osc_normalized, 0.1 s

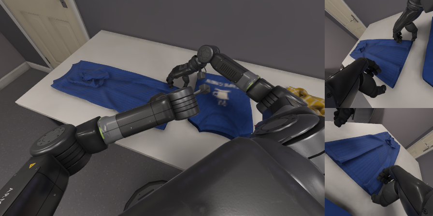R 462 -379 866, 0 0 -100, 67 74 0, 46, tips 15 17 124, 21 77 125, 4 78 125, -13 78 122, -28 80 109. L 326 -210 933, 0 0 -100, -100 -5 0, 40, tips 15 -19 125, 21 -74 125, 4 -74 126, -12 -75 122, -28 -77 109. Base. Head -31 54. Camera 59 -42 1424, 49 -30 -82, -52 -85 0

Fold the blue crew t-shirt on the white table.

[0.000, -0.001, -0.007, 0.007, -0.003, 0.000, 0.05, 0.000, 0.000, 0.000, 0.000, 0.000, 0.000, 0.000, 0.000, 0.000, 0.000, 0.000, 0.000, 0.000, 0.000, 0.000, 0.004, -0.001, -0.037, -0.003, -0.005, 0.000, 0.17, 0.000, 0.000, 0.000, 0.000, 0.000, 0.000, 0.000, 0.000, 0.000, 0.000, 0.000, 0.000, 0.000, 0.000, 0.000, 0.000, 0.000, 0.000, 0.000, 0.000]
